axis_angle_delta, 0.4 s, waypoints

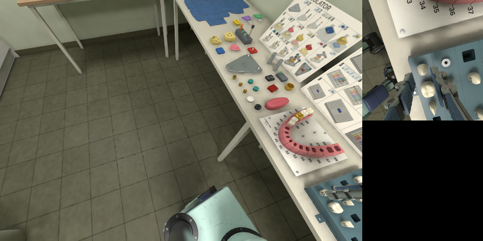R 401 -25 97, 0 0 -100, 97 -22 0, 32. Base. Camera -47 192 614, 24 43 -87, 87 -49 0

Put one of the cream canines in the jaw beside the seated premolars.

position: 0.1 0.1 -3.5; rotation: -0.60 0.25 -0.76 0.1
base: 0.0 0.0 0.0
